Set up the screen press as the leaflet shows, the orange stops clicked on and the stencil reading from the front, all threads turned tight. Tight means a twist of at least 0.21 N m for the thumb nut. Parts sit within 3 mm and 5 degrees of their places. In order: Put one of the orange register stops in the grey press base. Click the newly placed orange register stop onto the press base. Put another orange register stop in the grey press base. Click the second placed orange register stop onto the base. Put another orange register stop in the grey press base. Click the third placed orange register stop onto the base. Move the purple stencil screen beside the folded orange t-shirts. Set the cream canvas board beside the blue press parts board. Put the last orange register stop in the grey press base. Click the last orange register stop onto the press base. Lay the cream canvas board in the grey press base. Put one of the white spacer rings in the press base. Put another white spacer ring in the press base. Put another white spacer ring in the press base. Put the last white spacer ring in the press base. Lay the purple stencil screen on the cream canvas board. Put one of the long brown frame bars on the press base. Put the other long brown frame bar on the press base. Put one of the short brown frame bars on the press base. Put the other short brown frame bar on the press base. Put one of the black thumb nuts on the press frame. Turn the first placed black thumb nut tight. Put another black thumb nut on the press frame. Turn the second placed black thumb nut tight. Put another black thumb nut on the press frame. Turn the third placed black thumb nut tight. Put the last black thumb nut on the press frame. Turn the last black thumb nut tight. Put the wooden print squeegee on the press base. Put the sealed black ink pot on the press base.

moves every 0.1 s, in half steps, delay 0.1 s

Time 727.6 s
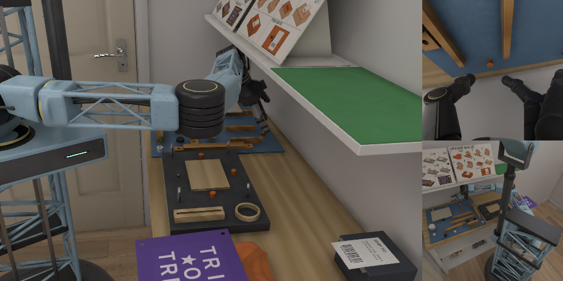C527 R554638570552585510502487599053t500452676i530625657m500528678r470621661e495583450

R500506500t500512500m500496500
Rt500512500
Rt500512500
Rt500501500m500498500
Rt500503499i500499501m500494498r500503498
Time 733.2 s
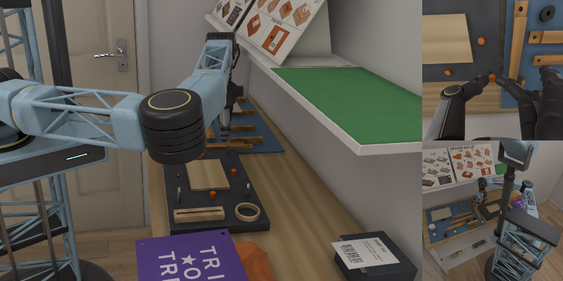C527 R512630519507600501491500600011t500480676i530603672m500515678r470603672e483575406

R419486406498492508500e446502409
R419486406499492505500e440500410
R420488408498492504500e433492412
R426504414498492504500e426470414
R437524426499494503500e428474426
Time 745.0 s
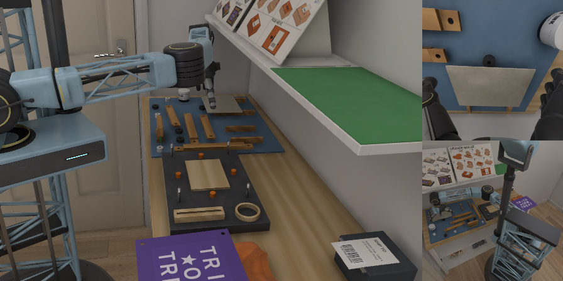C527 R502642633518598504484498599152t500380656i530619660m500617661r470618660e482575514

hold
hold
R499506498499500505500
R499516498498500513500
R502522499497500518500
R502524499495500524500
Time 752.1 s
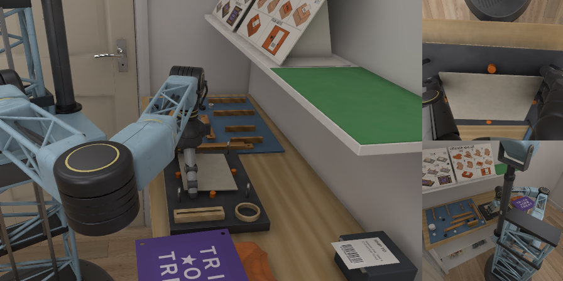C527 R487646484503600502482498598152t500388663i530603669m500608666r470608667e458585370

R504500495499500498500
hold
R500502500498500497500
R500504500498500497500
R498504501498502497500
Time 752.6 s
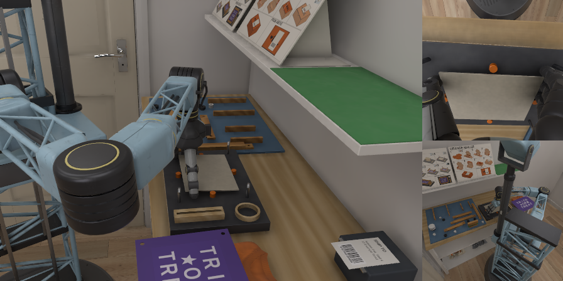C527 R488647483504600501482500598152t500388663i530603669m500608666r470608667e458584370

R498504501500502496500e500508500
R500504500498500497500
Ri500499501m500492505r500496502
R500504500
hold
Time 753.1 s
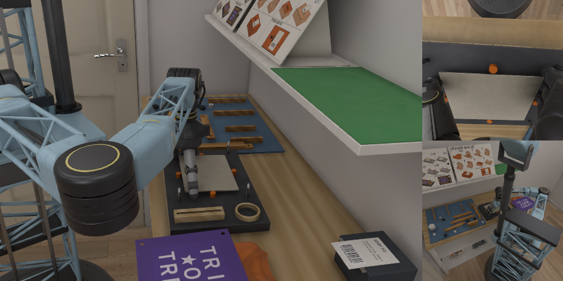C527 R488647483506600501483500598152t500388663i530604669m500608666r470608667e458585370

hold
R500500500500500500500
hold
R500500500
hold
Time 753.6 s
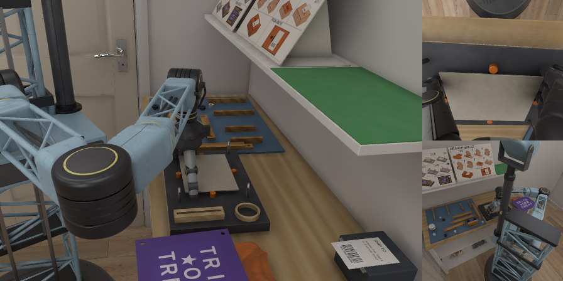C527 R488647483505600502483499598152t500388663i530603669m500609666r470608666e457586369

R500500500500500500500
Ri500498501
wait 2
Rt500505503m500494503r500497501
R499502498496500498500t500501501i500499500m500498501r500499500
Rt500499500i500501500m500501500r500501500
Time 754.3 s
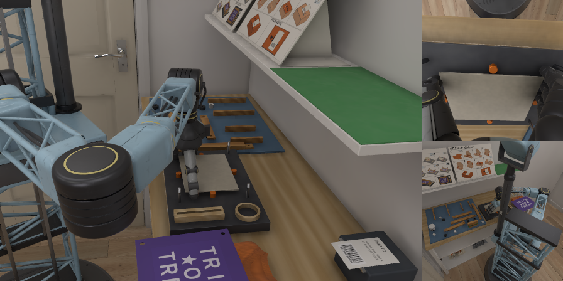C527 R488647483505600502483499598152t500388663i530603669m500609666r470608666e457586369

R500502500496500498500t500499499i500501499m500501499r500501499
Rm500501499r500501499
Rt500499499i500501499m500501499r500501499
Rt500496496i500504497m500503497r500504497
Rt500497498
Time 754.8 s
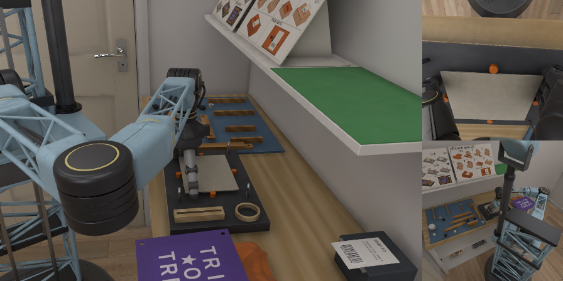C527 R488647483506600501483500598152t500387662i530605668m500610665r470610665e458585370

R498502501t500499499i500504497m500502498r500503498
hold
R500498500
R500490500
R500478500m500502499
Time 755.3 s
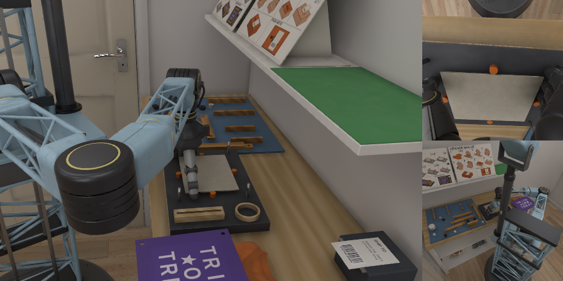C527 R488647483507600500483501598152t500385660i530610664m500612663r470613663e458584370

R500460500i500503499e500478500
R500450500m500502499e500478500
R500450500i500503499e500478500
R500458500i500502499
R498472501
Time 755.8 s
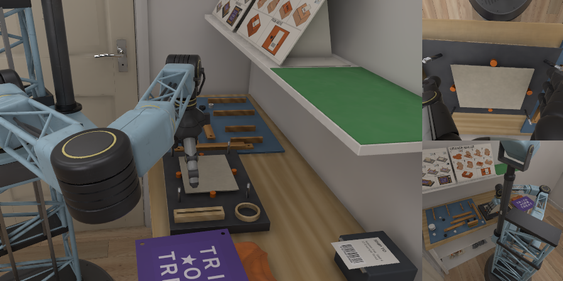C527 R488637483507600500483501598152t500385660i530612664m500614663r470613663e458579370

R498486501
R500494500
hold
Rt500499500
hold
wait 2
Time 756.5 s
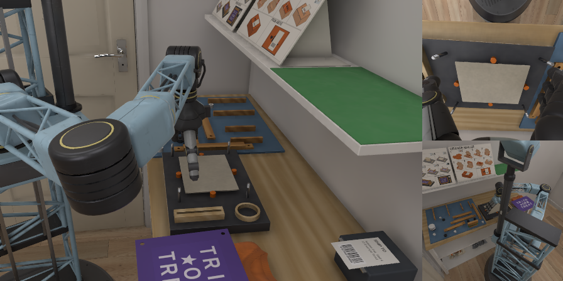C527 R488633483507600500483501598152t500384660i530614663m500614663r470613663e458576371

Rt500502501i500501499m500499501r500502499
Rt500508506i500504498m500493506r500503499
Rt500516511i500507497m500485511r500507497
Rt500520514i500508496m500480513r500508496
Rt500518512i500503499m500482511r500504499
Ri500501500r500501500
Ri500502499m500495503r500502498
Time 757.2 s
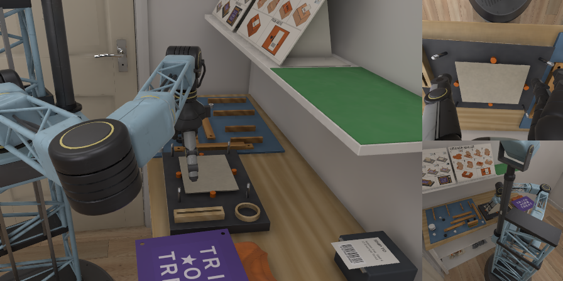C527 R488633483507600500483501598152t500403674i530622659m500594676r470622659e458576371

Ri500503498r500503498
Rm500499500
R498494504500498500500t500504500m500496500
R495486508500496500500t500507500m500493500
R486486527500488500500t500510500m500490500e518494519
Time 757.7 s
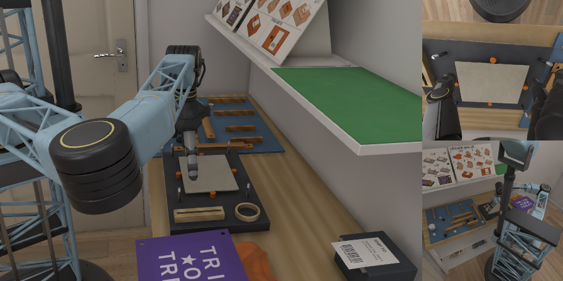C527 R488632484507600500482501598152t500410676i530625657m500588678r470625657e458576371

R471496550500476500500t500510500m500490500e534504533
R460506573502464499500t500509499m500489499e547508551
R450510588502456499500t500508499m500490499e558510566
R443514596502452499500t500507500m500489500e563510579
R443516599503452498500t500506500m500490500e561510583
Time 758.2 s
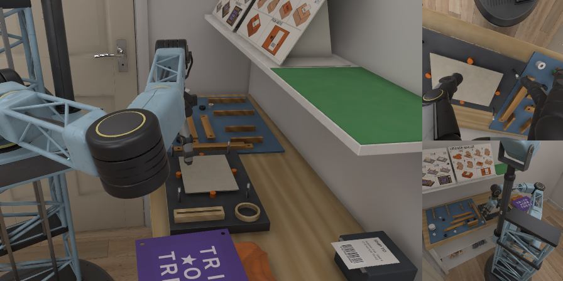C527 R478633501507600502454501589124t500423676i530625657m500571678r470625657e468576382

R445516595503452498500t500507500m500489501e557512585
R449516591503454498500t500508499m500488500e552510588
R456516579502462499500t500508499m500488500e545510583
R463514564502470499500t500508500m500489500e534514566
R474512546503478498500t500508500m500489500e522516545
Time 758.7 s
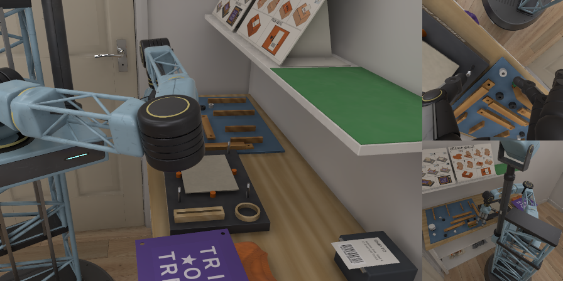C527 R464637525507600506422502563098t500433676i530625657m500555678r470625657e483578406

R484512528502486499500t500509500m500489500
R491512512502492499500t500510500m500488500
R498508504t500510500m500488500
R500504500t500509500m500488500
Rt500509500m500488500
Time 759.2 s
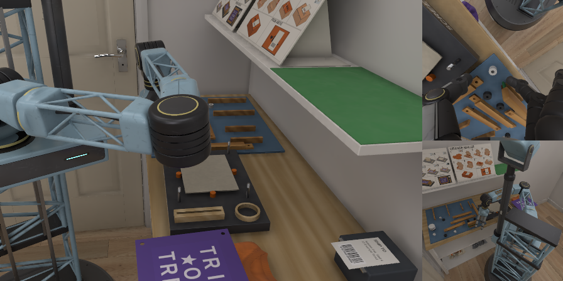C527 R461640530508599508417502555069t500445676i530625657m500538678r470625657e486580413

Rt500510500m500495500
Rt500511500m500495500
Rt500512500m500497500
Rt500512500
Rt500512500m500498500
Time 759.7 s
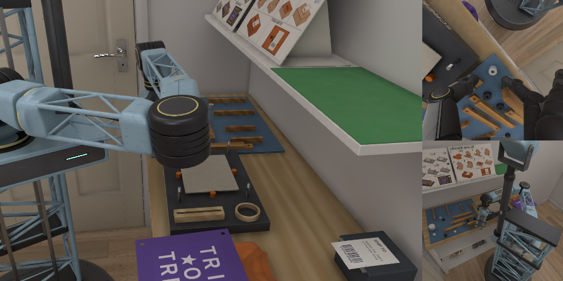C527 R461640530507599508417502555046t500459676i530625657m500528678r470625657e486580413

Rt500502499m500496499
Rt500503499i500496504m500491498r500497502
Rt500502500i500500499m500501500r500499500
R500506500t500501500i500500499m500501500r500500499
R500514500t500504499i500499500m500498499r500500501
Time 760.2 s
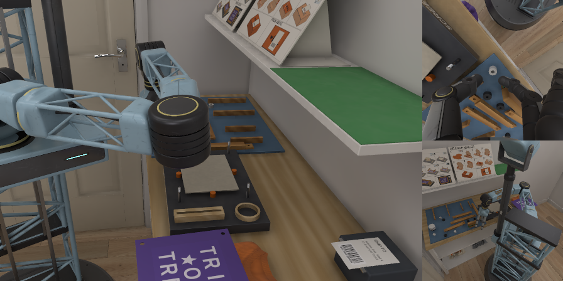C527 R461640530507599508417502555033t500467676i530623659m500524677r470623658e486580413

R498526501t500501500i500502499m500502500r500502499
R499536498t500500501m500501500e500524500
R499532498t500502500i500499501m500498500r500499501e500530500
R499522498501500502500t500505499i500494505m500492498r500495504e501520497
R498512501t500507498i500493506m500491498r500492507
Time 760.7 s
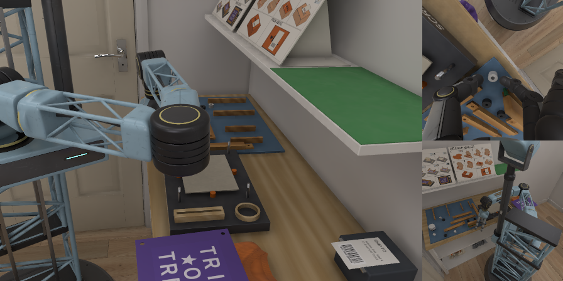C527 R461648530507599508417501555032t500469676i530623658m500524677r470624658e487585413

R500508500500500500500t500501500i500503498m500505501r500502498
hold
hold
Rm500501501
Rt500503501m500496501
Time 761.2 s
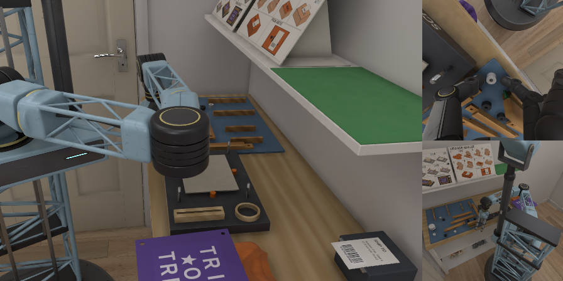C527 R461649530507599508417501555032t500471675i530624657m500526678r470621660e486586413

hold
Rt500504500m500495500
Rt500505500m500494500
Rt500505500m500494500
Rt500505500m500495500
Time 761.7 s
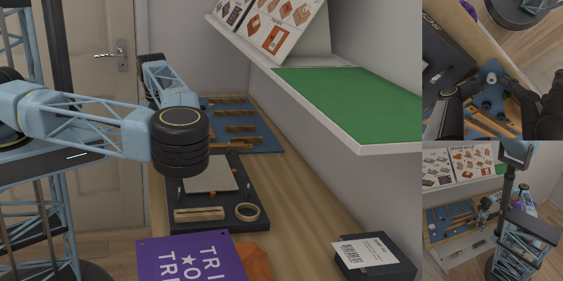C527 R461649530507599508417501555021t500475676i530625657m500520678r470621660e486586413

Rt500501500m500498500
Rt500503499i500498502m500494498r500502498
Rt500506498i500494505m500490496r500498501
Rt500507497i500493506m500489495r500494505
Rt500508498i500492506m500488496r500492506
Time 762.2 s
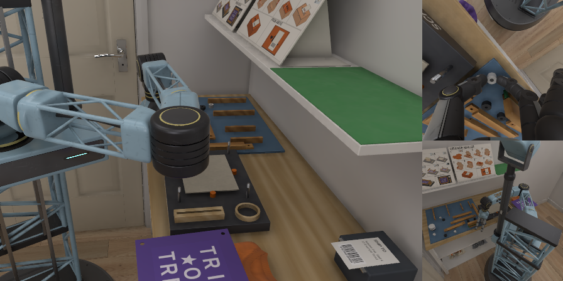C527 R461649530507599508417501555017t500477676i530621660m500517678r470618663e486586413

Ri500492506m500489496r500494504
Rt500507498i500492506r500495503
Ri500492505r500499501
Ri500492505
Ri500492505r500503498
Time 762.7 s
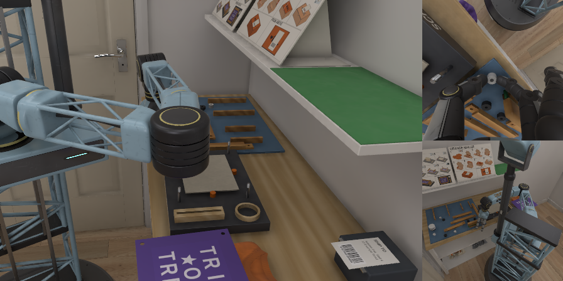C527 R461649530507599508417501555016t500477676i530609669m500517678r470605672e486586413

Ri500492505
R498502501i500492504
hold
hold
R500488500i500496502
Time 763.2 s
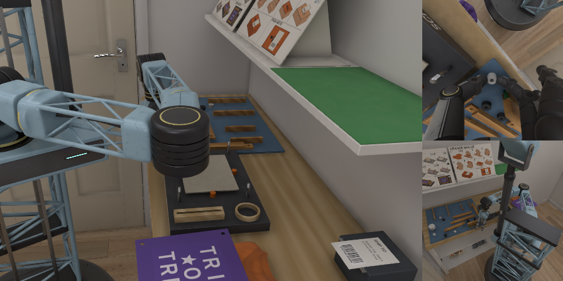C527 R461649530507599508417501555016t500477676i530598675m500517678r470605672e487586413

R501470502e500484500
R501446502e500472500
R506428499500504500500e498462501
R538420494498516501500e495454487
R574428488498528501500e490458483
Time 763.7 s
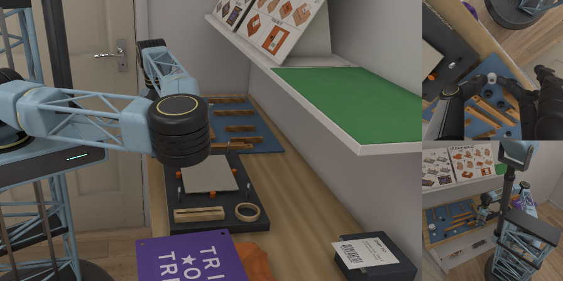C527 R462636530507599508418501557016t500477676i530595676m500517678r470605672e486580413

R603456481498540501500e486470473
R615484478500546500500e486486473
R622498479500548500500e490494480
R622500479499548498500e495494491
R618502479499546498500e497492495
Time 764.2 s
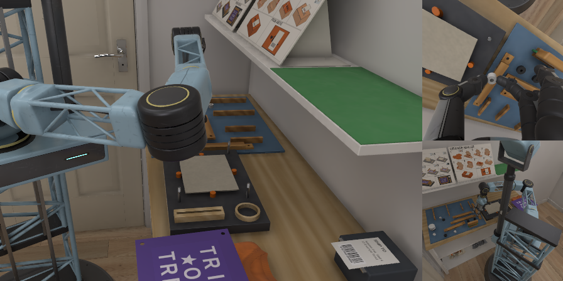C527 R491628526508600505446500584016t500477676i530595676m500517678r470605672e483573407

R611502479500544496500e499496498
R594504482500536496500e501496506
R573506487500528496500e502500503
R549508492501520497500
R527510495499512498500
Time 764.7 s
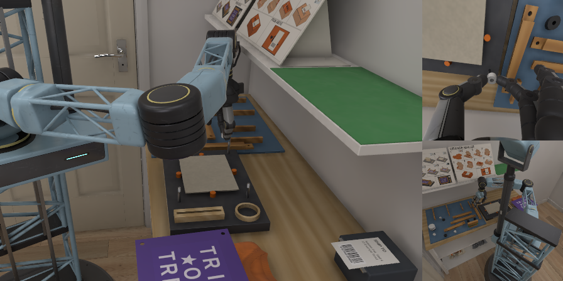C527 R516628522510599502477501597016t500477676i530595676m500517678r470605672e483572408

R512512497
R504508500
R499504498501500497500
hold
hold
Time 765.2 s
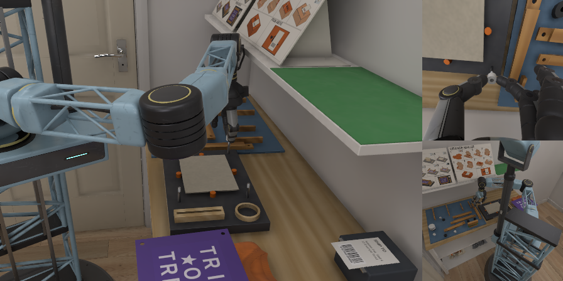C527 R519631521511599501480501598016t500477676i530595676m500517678r470605672e484573408

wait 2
R498502501
R498504501
R500506500
R500508500
R500510500
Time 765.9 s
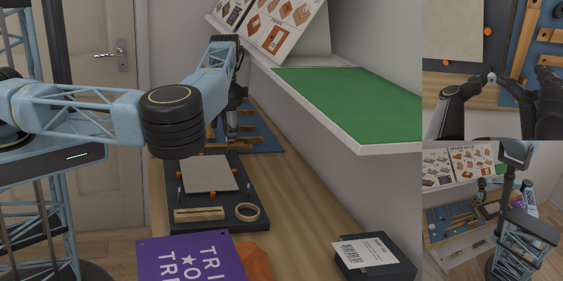C527 R519631521512599501480501598016t500477676i530595676m500517678r470605672e484573408

R500510500
R499510498e500516496
R497510499501500502500e500516496
R500512500
R500510500
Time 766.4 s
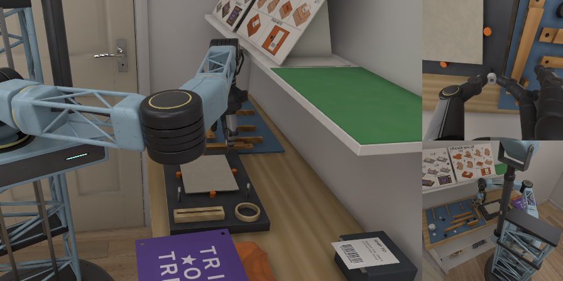C527 R518634521511599501480501598016t500477676i530595676m500517678r470605672e484576408

R498512501
R498512501
R498512501
R498510501
R498512501
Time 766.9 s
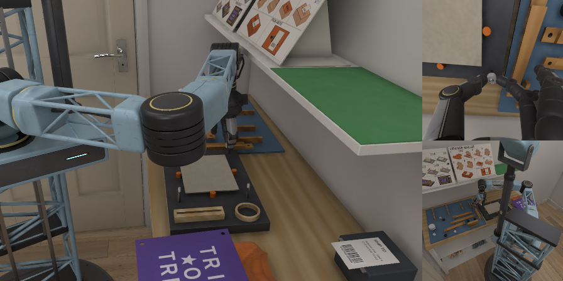C527 R519637521511599501480501598016t500477676i530595676m500517678r470605672e484576408

R498512501e500512496
R498510501e500516496
R500510500
R498512501
R498510501
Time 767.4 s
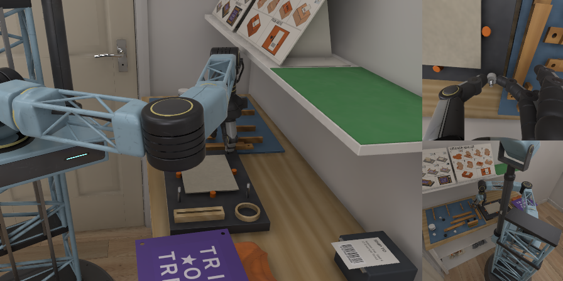C527 R519640521511599502480501598016t500477676i530595676m500517678r470605672e484579407

R498510501
R498512501t500506498m500493498r500502498
Rt500502499m500498499r500501499
Rt500499500m500501500r500501500
hold
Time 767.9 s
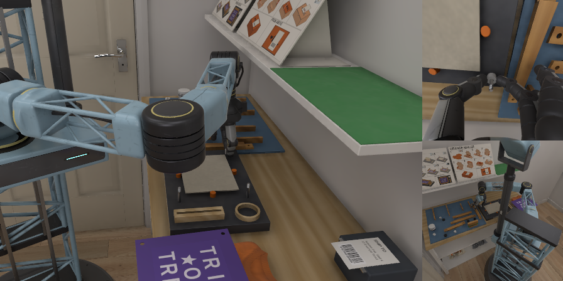C527 R519643521511599502480501598016t500477676i530595676m500517678r470602674e484580407

Rt500499500m500501500
Rt500499500m500501500
Rt500497500i500502499m500504500
Rt500495500i500511494m500507500r500508495
Rt500495500i500517491r500513491
